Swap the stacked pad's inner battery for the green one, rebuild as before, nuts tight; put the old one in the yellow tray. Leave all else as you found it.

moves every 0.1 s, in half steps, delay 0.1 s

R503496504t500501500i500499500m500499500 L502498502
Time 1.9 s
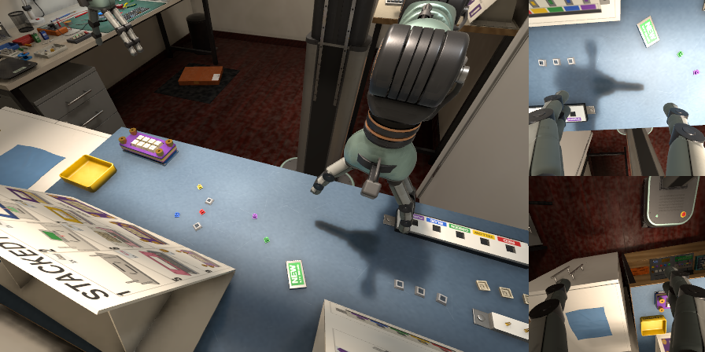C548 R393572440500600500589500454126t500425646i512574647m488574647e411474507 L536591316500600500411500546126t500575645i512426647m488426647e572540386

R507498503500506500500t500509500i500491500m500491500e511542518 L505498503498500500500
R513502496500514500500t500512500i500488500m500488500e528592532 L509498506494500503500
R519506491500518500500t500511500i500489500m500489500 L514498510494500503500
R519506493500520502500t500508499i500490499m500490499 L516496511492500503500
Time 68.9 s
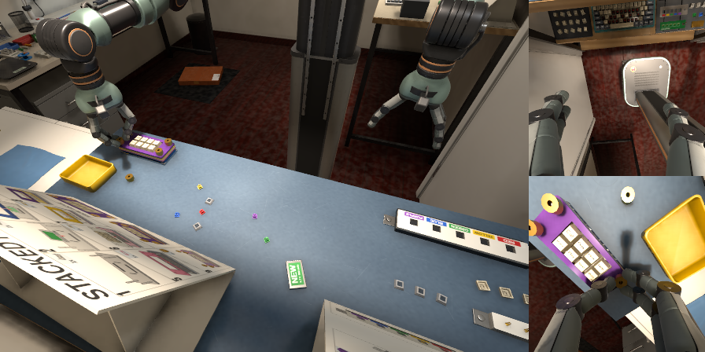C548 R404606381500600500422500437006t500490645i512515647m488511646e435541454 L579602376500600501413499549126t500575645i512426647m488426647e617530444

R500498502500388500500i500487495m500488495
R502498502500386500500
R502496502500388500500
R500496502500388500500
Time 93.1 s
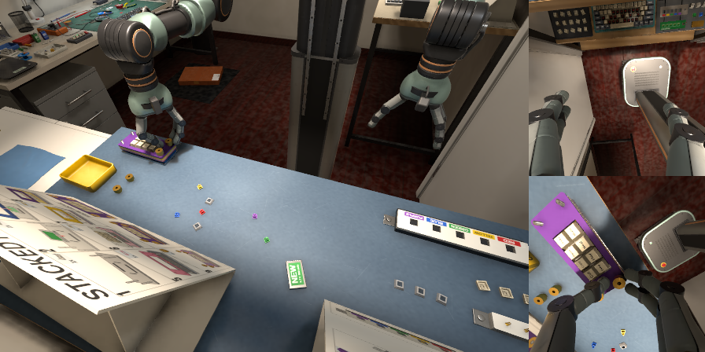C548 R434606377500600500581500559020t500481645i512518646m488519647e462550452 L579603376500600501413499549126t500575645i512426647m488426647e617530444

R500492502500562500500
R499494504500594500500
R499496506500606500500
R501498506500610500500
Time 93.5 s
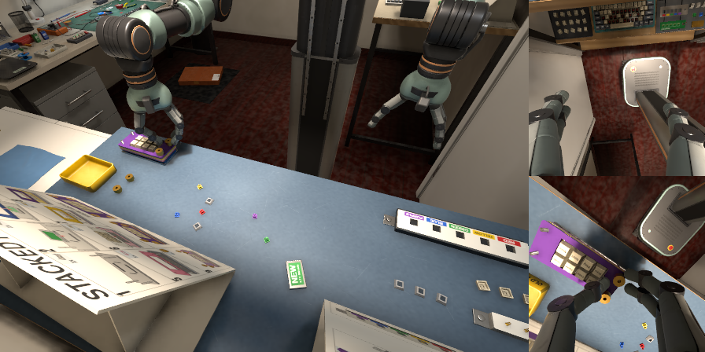C548 R434605378500600500598500518019t500481645i512518646m488518647e461550452 L579603376500600501413499549126t500575645i512426647m488426647e617530444

R503498504500612500500
R503498504500610500500
R503500504500610500500
R503500504500612500500
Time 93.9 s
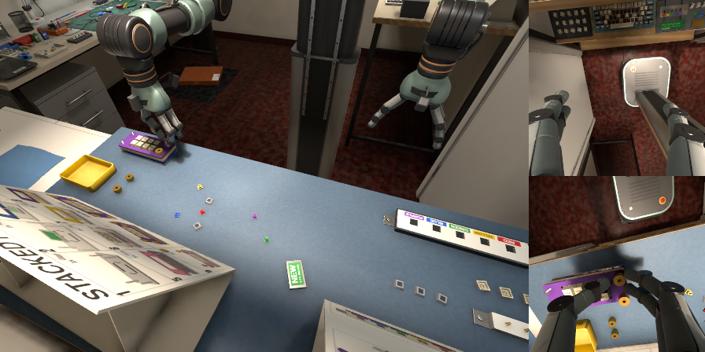C548 R434604378500600500580500440019t500481645i512518646m488518647e461550453 L579603376500600501413499549126t500575645i512426647m488426647e617530444

R505500503500612500500
R504498501500612500500
R502498502500610500500
R502498500500612500500
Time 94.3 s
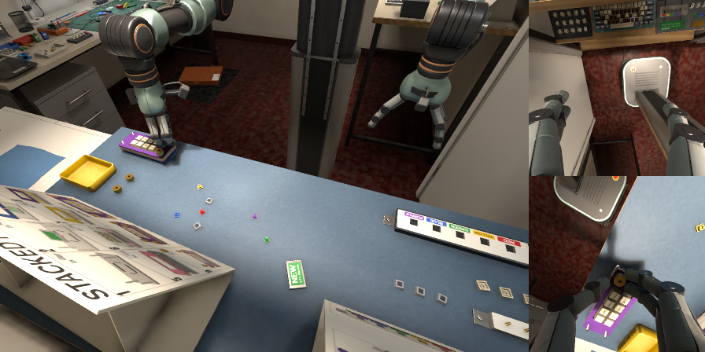C548 R435604379500600500508500400019t500481645i512518646m488518647e462550453 L579603376500600501413499549126t500575645i512426647m488426647e617530444

R504500499500612500500
R504500499498610500500
R502498500498610500500
R502498500500610500500
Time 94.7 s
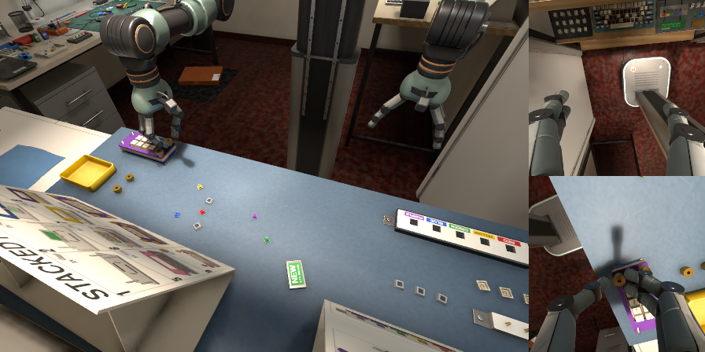C548 R435605378500600500431500428019t500481645i512518646m488518647e463550453 L579603376500600501413499549126t500575645i512426647m488426647e617530444

R502498498500612500500
R499498496500614500500
R499500496500612500500
R500500498500612500500
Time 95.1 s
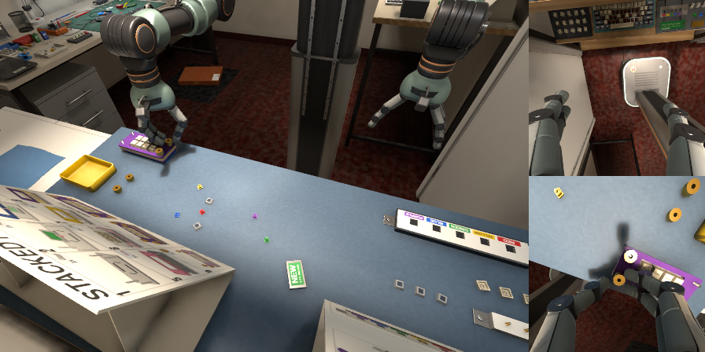C548 R435604378500600500400500503019t500481645i512518646m488518647e463550452 L579603376500600501413499549126t500575645i512426647m488426647e617530444

R500498498500610500500
R498498498500612500500
R498500500500612500500
R498502500498604500500
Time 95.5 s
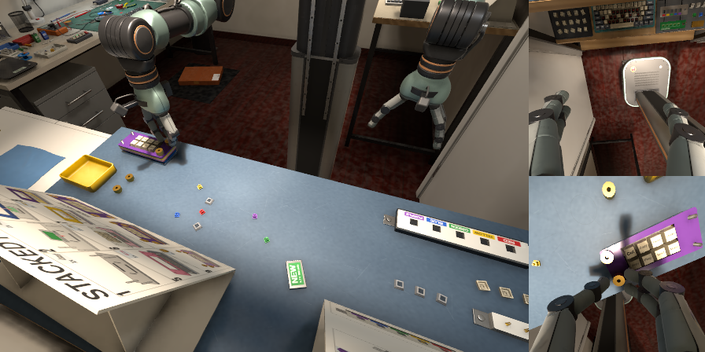C548 R435604377500600500436500577019t500481645i512518646m488518647e463550451 L579603376500600501413499549126t500575645i512426647m488426647e617530444

R498506500498564500500
R500508500500522500500
R500506500
R500502500500500500500
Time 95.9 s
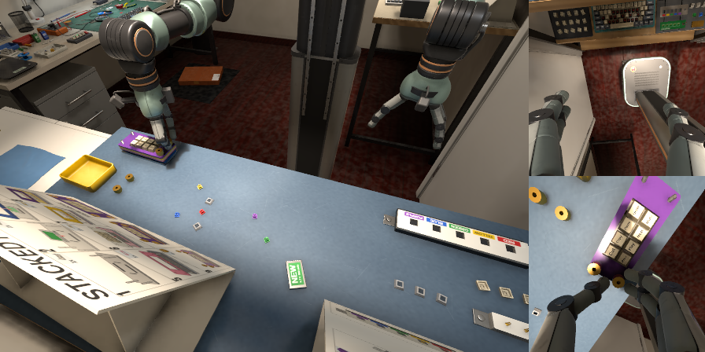C548 R435606377500600500480500598019t500481645i512518646m488518647e463550451 L579603376500600501413499549126t500575645i512426647m488426647e617530444

hold
hold
R500498502t500505500i500495500m500494500
hold
Rm500494500
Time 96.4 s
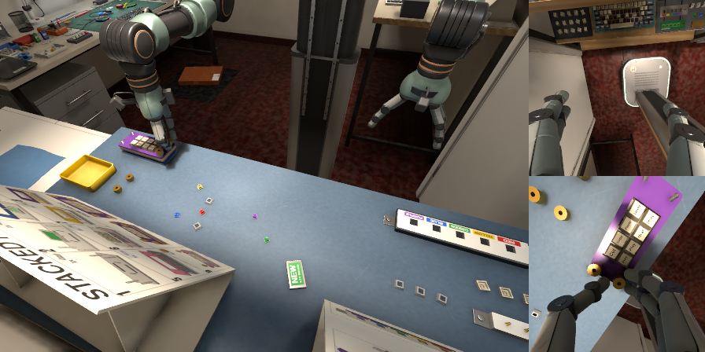C548 R435606377500600500481500598018t500482645i512518646m488517647e463550451 L579603376500600501413499549126t500575645i512426647m488426647e617530444

Rt500505500i500495500m500494499
Rt500500501i500495500m500499499
Rt500499500i500498500
Rt500506497i500497498m500494497
Rt500511495i500494497m500490497
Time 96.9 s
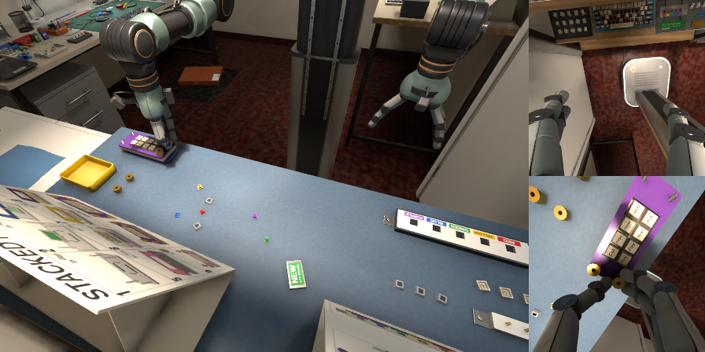C548 R435606377500600500480500598011t500485646i512512647m488513647e463550451 L579603376500600501413499549126t500575645i512426647m488426647e617530444

R502498500500474500500t500512495m500490497
R502498502500430500500
R502498502500398500500i500494498
R503498504500386500500
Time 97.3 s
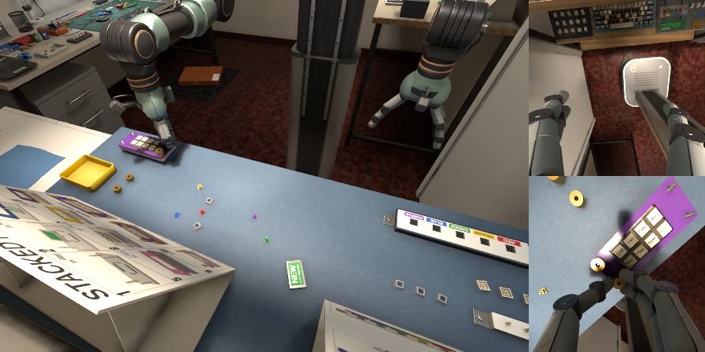C548 R435606377500600500449500586007t500488645i512512646m488511647e463550451 L579603376500600501413499549126t500575645i512426647m488426647e617530444

R503498504500384500500
R503498504500388500500t500511495i500493497m500491496
R501498506500386500500t500510496m500491497
R501498506500388500500t500512495i500492497m500490496
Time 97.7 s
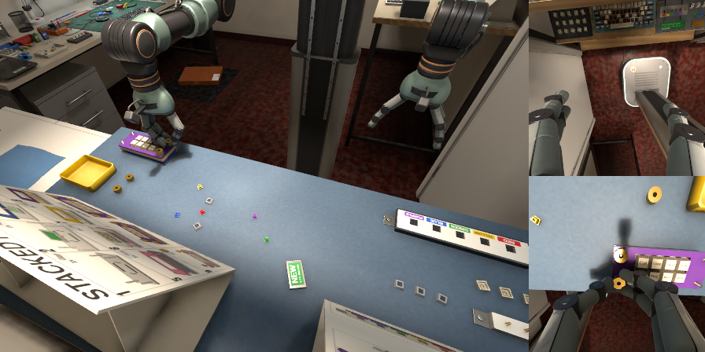C548 R435606378500600500401500516006t500488645i512511646m488511647e463550452 L579603376500600501413499549126t500575645i512426647m488426647e617530444

R501498506500388500500t500513494i500491496m500489496
R499498504500388500500
R499498504500386500500t500513494
R499498504500384500500
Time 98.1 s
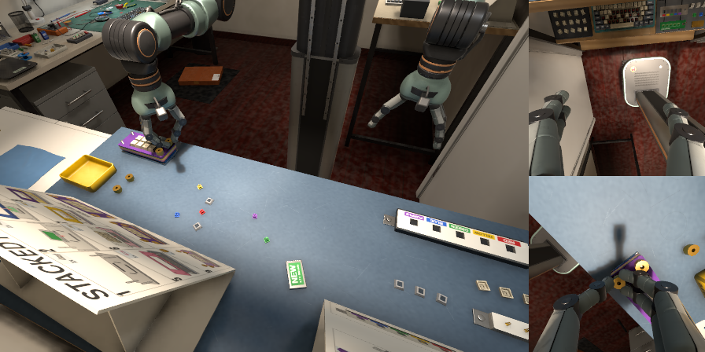C548 R435606378500600500422500437006t500488645i512511646m488511647e463550452 L579603376500600501413499549126t500575645i512426647m488426647e617530444

R497498505500386500500
R496498503500388500500
R496498503500386500500
R496498501500386500500
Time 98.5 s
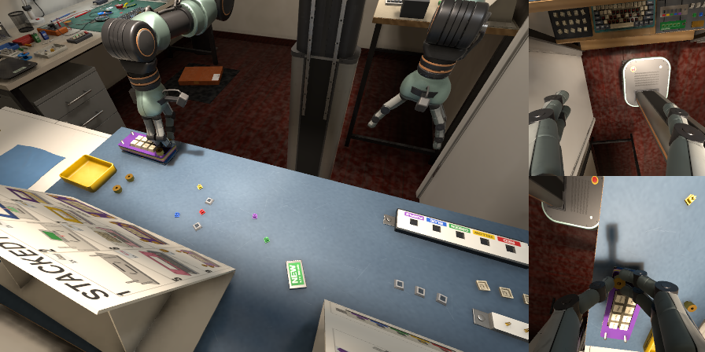C548 R435606379500600500498500400006t500488645i512511646m488511647e462550453 L579603376500600501413499549126t500575645i512426647m488426647e617530444

R496498501500388500500
R496498501500388500500
R498498498500386500500
R498498498500388502500
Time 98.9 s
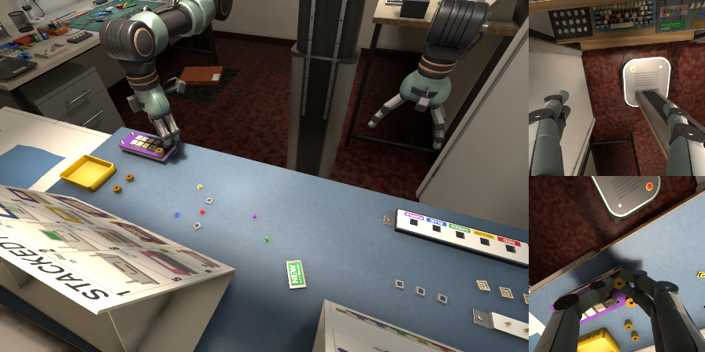C548 R434606378500600500574500433006t500488645i512511646m488511647e461550453 L579603376500600501413499549126t500575645i512426647m488426647e617530444

R498498498500386502500
R500498498500388500500
R500498498500388500500
R500498498500386500500
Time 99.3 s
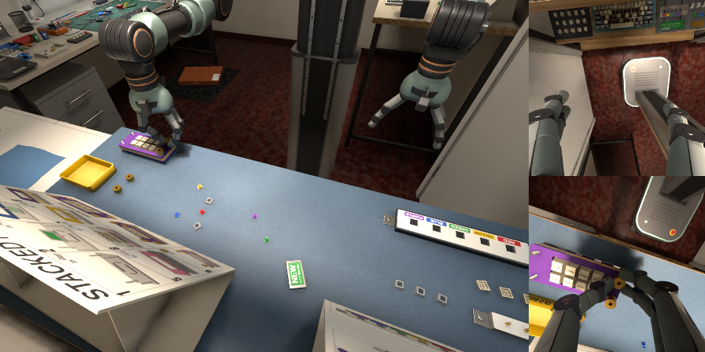C548 R434606378500600500599500512006t500489645i512511646m488511647e461550452 L579603376500600501413499549126t500575645i512426647m488426647e617530444

R500498498500410500500t500511495i500492497m500490496
R500498498500458500500t500512494i500491496m500488495
Rt500513494i500490496
hold
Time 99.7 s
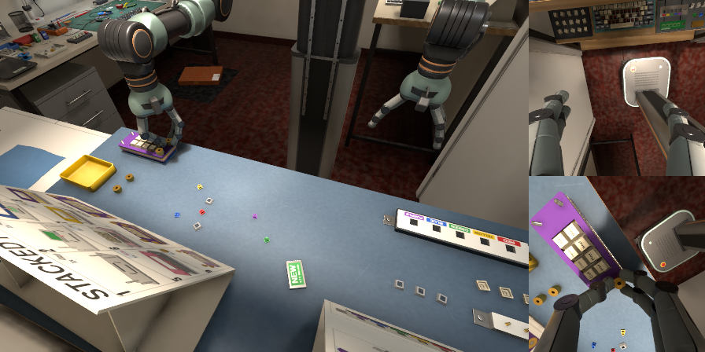C548 R434606377500600500581500559006t500489645i512512646m488511647e461550452 L579603376500600501413499549126t500575645i512426647m488426647e617530444

hold
Rt500506497i500495498m500494497
R500496500t500499500i500499500m500499500
Rt500498500i500501500m500501500
Rt500498500i500503500m500503500
Rt500497500i500504500m500504500
Rt500496500i500504500m500504500
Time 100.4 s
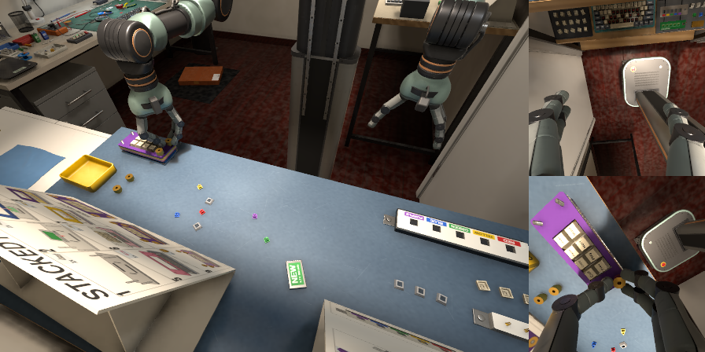C548 R434606377500600500581500559010t500486645i512514646m488513647e461550452 L579603376500600501413499549126t500575645i512426647m488426647e617530444

Rt500497500
R500500502500498500500t500498500i500501500m500503500
Rt500498500
Ri500501500
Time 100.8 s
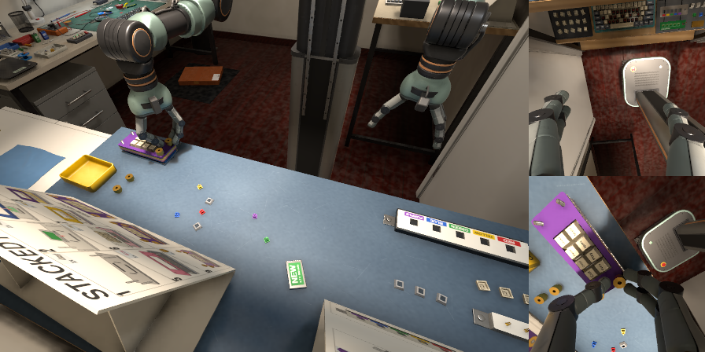C548 R434606377500600500581500559017t500483645i512517646m488517647e461550452 L579603376500600501413499549126t500575645i512426647m488426647e617530444

R500496502500506500500
R500492502500518500500m500500499
R500490502500544500500
R500492502500578500500
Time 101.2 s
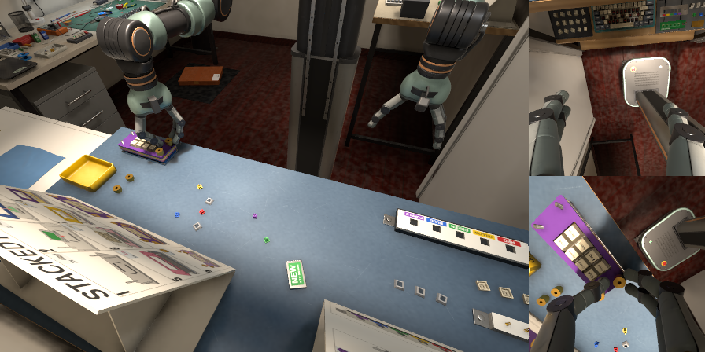C548 R434605377500600500584500554020t500481645i512518646m488518647e461550452 L579603376500600501413499549126t500575645i512426647m488426647e617530444

R499494504500604500500
R499498504500610500500
R501498504500612500500
R503498504500612500500
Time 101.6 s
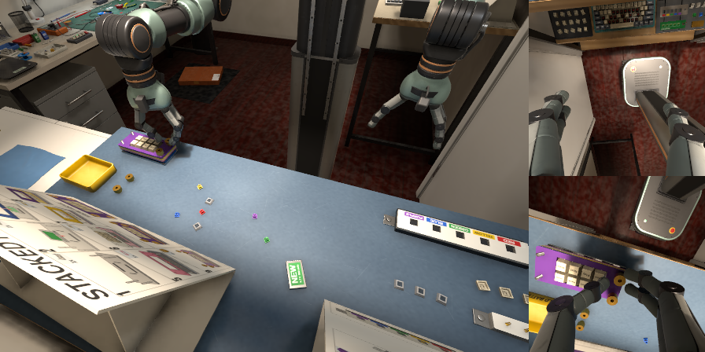C548 R434604378500600500599500488020t500481645i512518646m488518646e461550452 L579603376500600501413499549126t500575645i512426647m488426647e617530444

R503498504500612500500
R503500504500612500500
R505500503500610500500
R505500503500612500500
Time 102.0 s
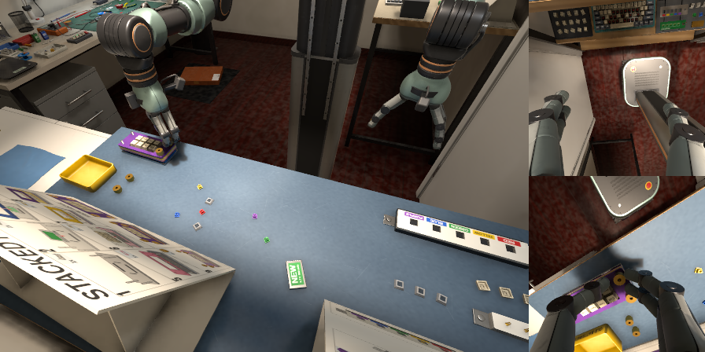C548 R434604378500600500557500418020t500481645i512518646m488518646e461550453 L579603376500600501413499549126t500575645i512426647m488426647e617530444

R504498501500612500500
R502498502500612500500
R502498500500610500500
R502500500500612500500
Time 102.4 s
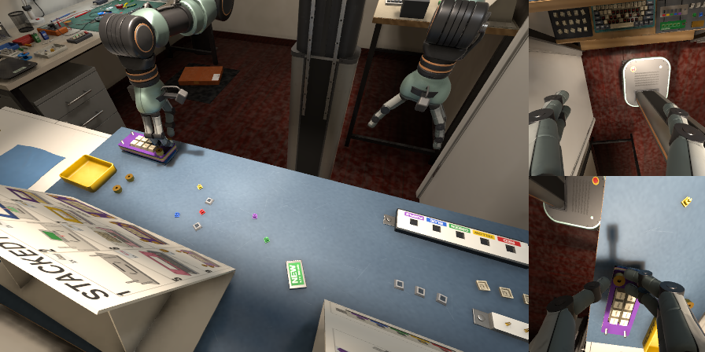C548 R435604379500600500477500403020t500481645i512518646m488518646e462550453 L579603376500600501413499549126t500575645i512426647m488426647e617530444

R502500500498610500500
R502498500498610500500
R502498498500612500500
R502498498500612500500
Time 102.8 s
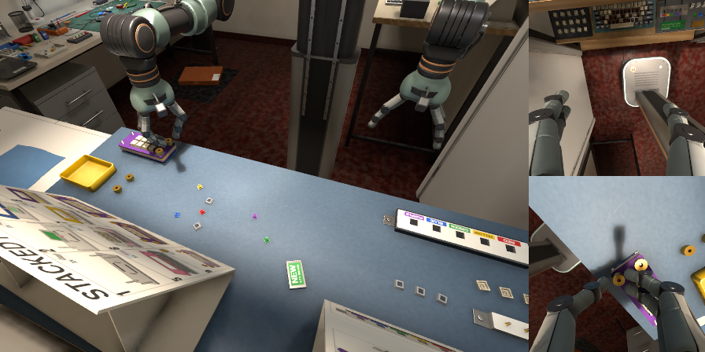C548 R435604378500600500412500453020t500481645i512518646m488518646e463550453 L579603376500600501413499549126t500575645i512426647m488426647e617530444

R502498498500612500500
R502500498500612500500
R500500498500610500500
R498498498498610500500
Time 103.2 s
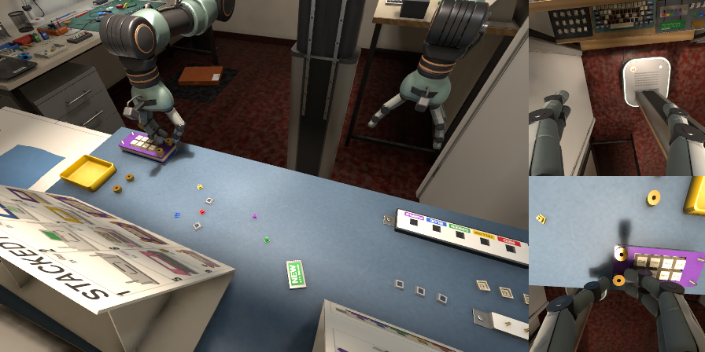C548 R435604378500600500406500535020t500481645i512518646m488518646e463550452 L579603376500600501413499549126t500575645i512426647m488426647e617530444

R498498498498612500500
R498502498500612500500
R498504500500586500500
R498508500500542500500
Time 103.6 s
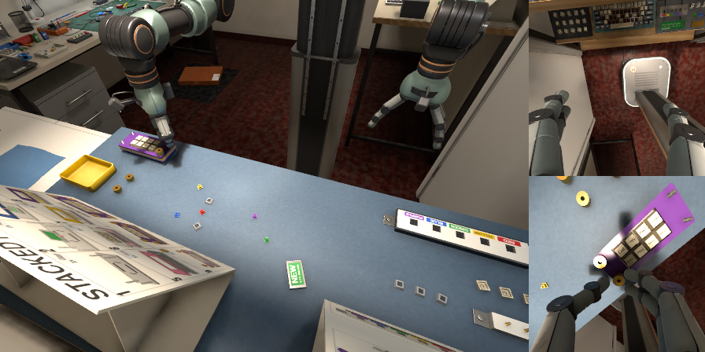C548 R435605377500600500463500593020t500481645i512518646m488518646e463550451 L579603376500600501413499549126t500575645i512426647m488426647e617530444

R500508500
hold
hold
hold
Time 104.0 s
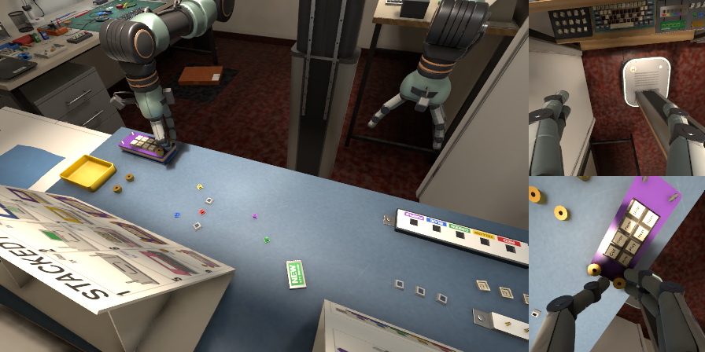C548 R435606377500600500480500598020t500481645i512518646m488518646e463550451 L579603376500600501413499549126t500575645i512426647m488426647e617530444

Rt500504500i500495500m500496500
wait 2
Rt500504500i500495500m500496500
Rt500504500i500499500m500496500
Rt500504500i500501500m500501500
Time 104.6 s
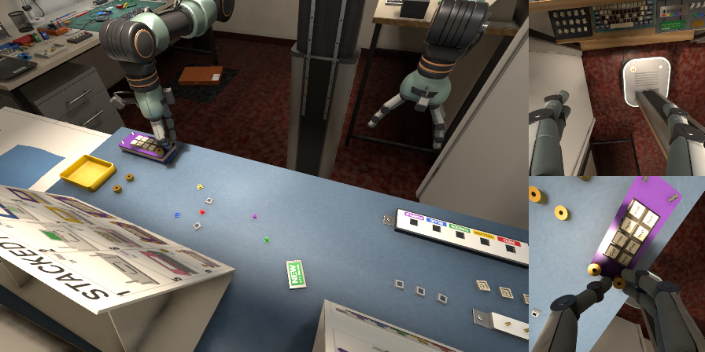C548 R435606377500600500480500598011t500486645i512514647m488515647e463550451 L579602376500600501413499549126t500575645i512426647m488426647e617530444

Rt500502499i500497499m500498499
Rt500507497i500491497m500494498
Rt500512494i500487495m500488496
Rt500513494i500487495
R500498502500476500500t500513494m500489496
R502498502500430500500
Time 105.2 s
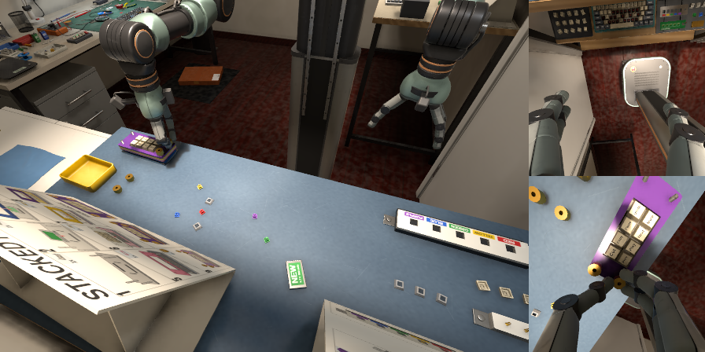C548 R435606377500600500480500598007t500488645i512511646m488512646e463550451 L579603376500600501413499549126t500575645i512426647m488426647e617530444

R505498503500396500500t500513494
R505498503500388500500
R503498504500386500500
R503498506500386500500
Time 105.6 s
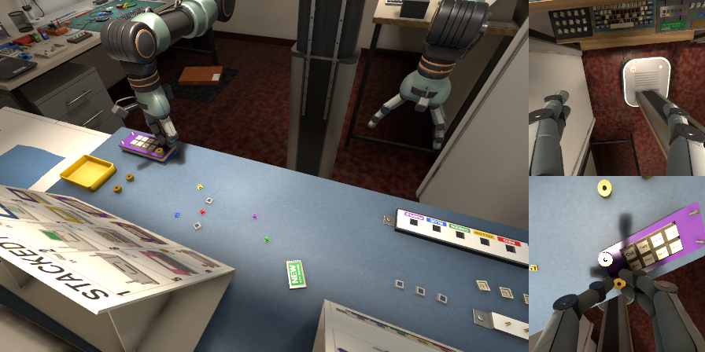C548 R435606377500600500424500565006t500488645i512511646m488512646e463550451 L579603376500600501413499549126t500575645i512426647m488426647e617530444

R501498506500388500500
R501498506500386500500
R499498506500386500500
R499498504500388500500
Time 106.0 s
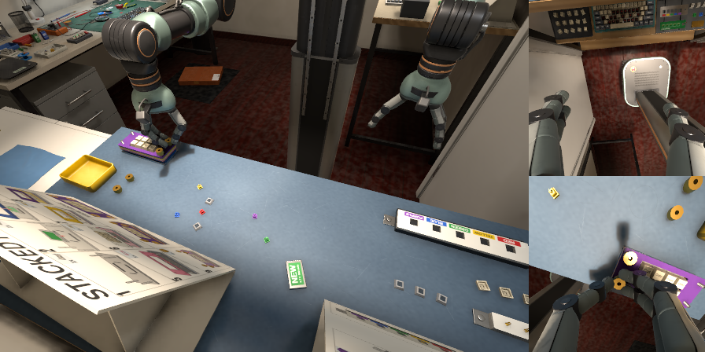C548 R436606378500600500401500484006t500488645i512511646m488512646e463550452 L579603376500600501413499549126t500575645i512426647m488426647e617530444

R497498505500388500500
R497498505500386500500
R496498503500386500500
R496498503500388500500
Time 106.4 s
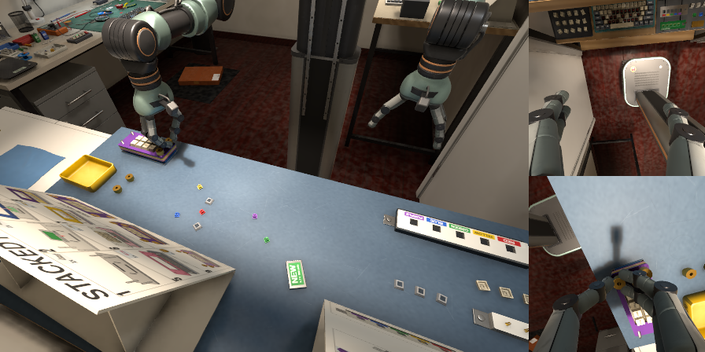C548 R435606378500600500448500415006t500488645i512511646m488512646e463550453 L579603376500600501413499549126t500575645i512426647m488426647e617530444

R494498501500386500500
R494498501500386500500
R496498499500388502500
R496498499500388502500
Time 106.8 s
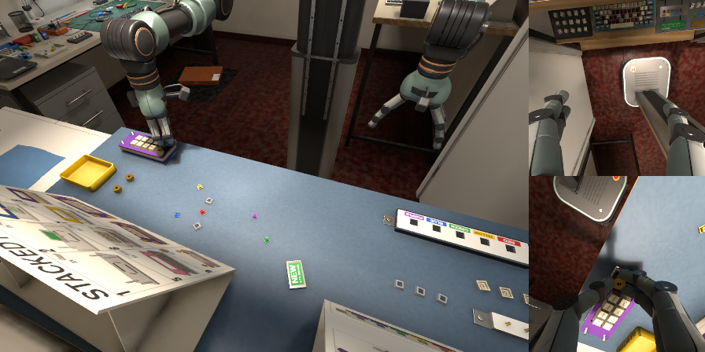C548 R435606379500600500530500405006t500488645i512511646m488512646e462550453 L579603376500600501413499549126t500575645i512426647m488426647e617530444

R495498497500388500500
R497498496500386500500
R497498496500388500500
R499498496500386500500
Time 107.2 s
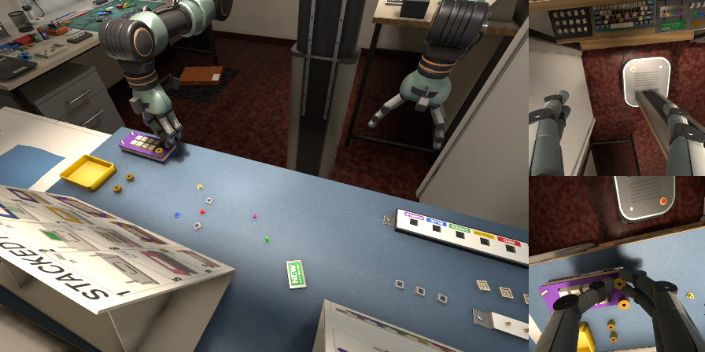C548 R434606378500600500591500459006t500488645i512511646m488512646e461550453 L579603376500600501413499549126t500575645i512426647m488426647e617530444

R499498496500386500500
R502498498500384500500
R502498498500412500500
R502498498500458500500
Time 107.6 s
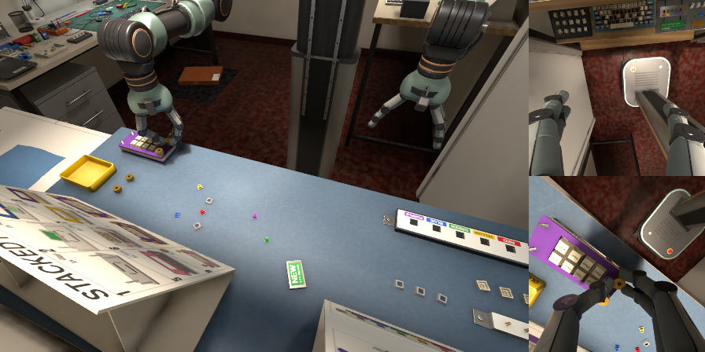C548 R434606378500600500590500544006t500488645i512511646m488512646e461550452 L579603376500600501413499549126t500575645i512426647m488426647e617530444

hold
hold
R500498500t500510496i500492497m500492497
Rt500503499i500497499m500497499
Rt500499500i500501500m500501500
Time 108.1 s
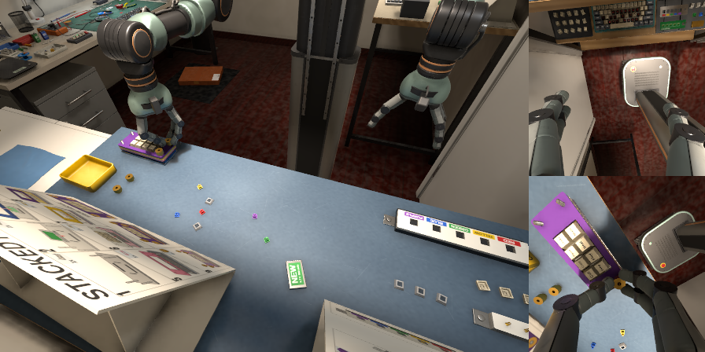C548 R434606377500600500580500559006t500488645i512511646m488512646e461550451 L579602376500600501413499549126t500575645i512426647m488426647e617530444

Rt500498500i500502500m500502500
R500498500t500497500i500503500m500503500
Rt500497500i500503500m500503500
Rm500503500
hold
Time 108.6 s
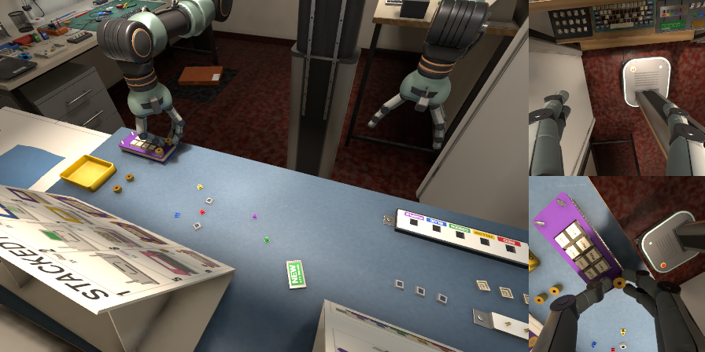C548 R434606377500600500581500559015t500484645i512516647m488517647e461550451 L579603376500600501413499549126t500575645i512426647m488426647e617530444

Rm500501500
hold
R500498502500502500500t500499500i500501500
R500494502500512500500t500498500i500502500
R500490502500526500500
R500492502500560500500
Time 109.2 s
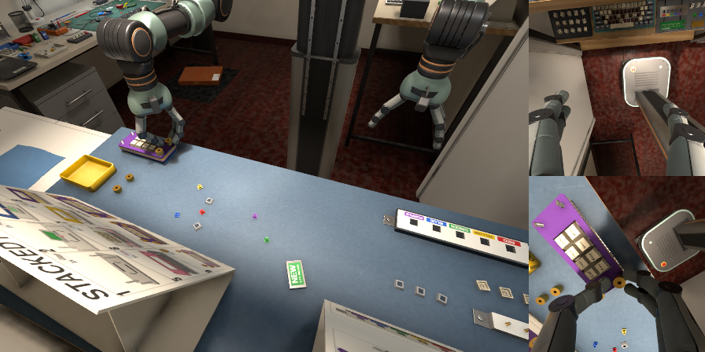C548 R434605377500600500583500556017t500483645i512517647m488517647e461550451 L579603376500600501413499549126t500575645i512426647m488426647e617530444

R501494504500594500500
R499496506500608500500t500499500
R501498506500612500500
R503498504500610500500
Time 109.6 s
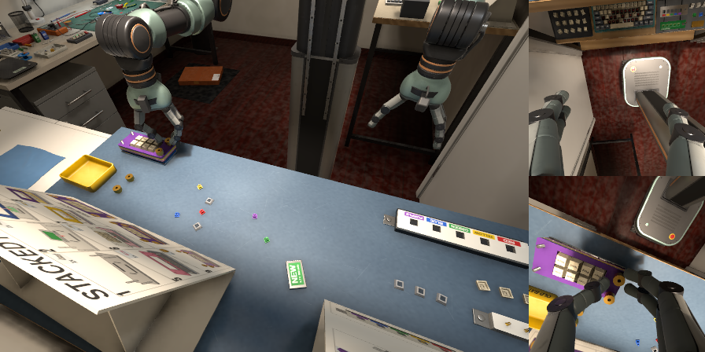C548 R434604378500600500600500498019t500481645i512518647m488517647e461550452 L579603376500600501413499549126t500575645i512426647m488426647e617530444

R503498504500612500500
R503500504500610500500
R503500504500610500500
R503498504500612500500
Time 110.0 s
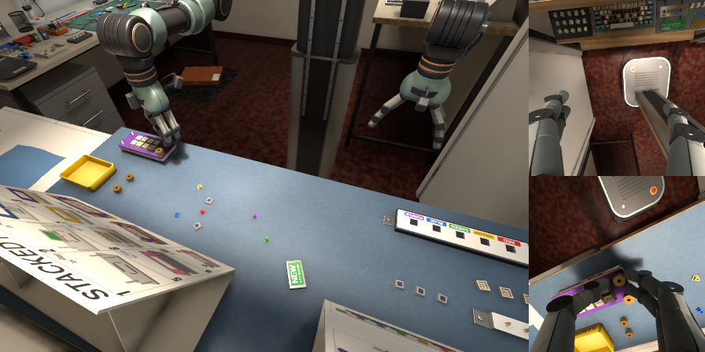C548 R434604378500600500565500424020t500481645i512518647m488517647e461550453 L579603376500600501413499549126t500575645i512426647m488426647e617530444

R504498501500612500500
R504500501500612500500
R502500500500610500500
R502498500500610500500
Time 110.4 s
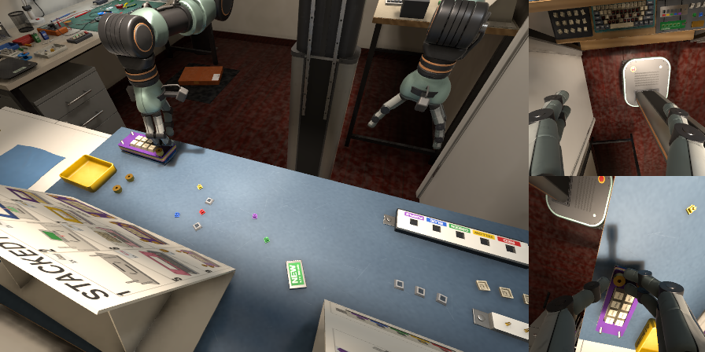C548 R435604379500600500486500401020t500481645i512518647m488517647e462550453 L579603376500600501413499549126t500575645i512426647m488426647e617530444

R504498499498610500500
R504498499498610500500
R502498500500612500500
R500498498500610500500
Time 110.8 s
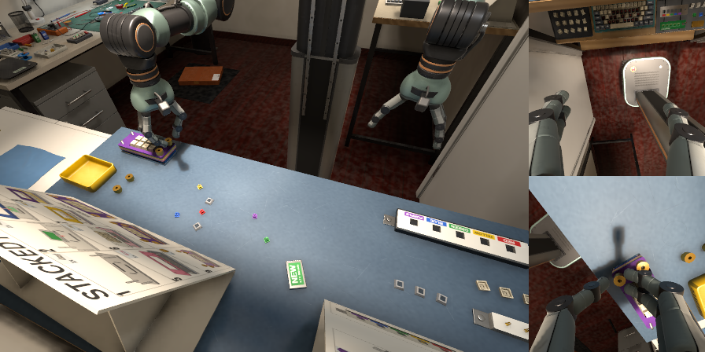C548 R435604378500600500417500444020t500481645i512518647m488517647e463550453 L579603376500600501413499549126t500575645i512426647m488426647e617530444

R499500496500612500500
R499500496500612500500
R500498498500608500500
R500498500500612500500
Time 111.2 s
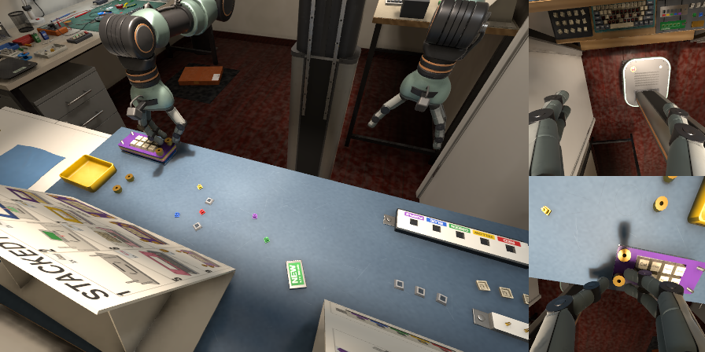C548 R435604377500600500403500524020t500481645i512518647m488517647e463550452 L579603376500600501413499549126t500575645i512426647m488426647e617530444

R500498498500614500500
R498500498500610500500
R498504498500602500500
R498506500500564500500
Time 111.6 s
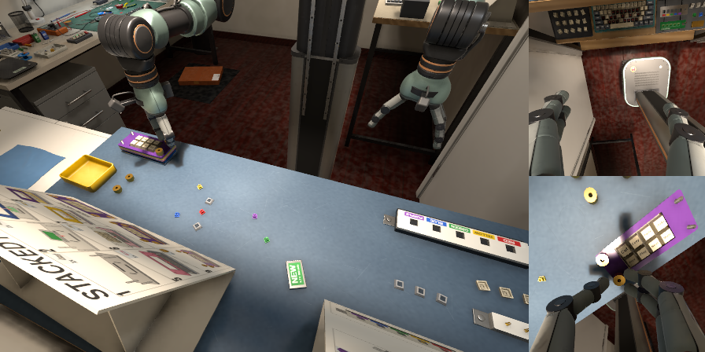C548 R435604377500600500454500589020t500481645i512518647m488517647e463550451 L579603376500600501413499549126t500575645i512426647m488426647e617530444

R500508500
hold
R500500502498500500500
hold
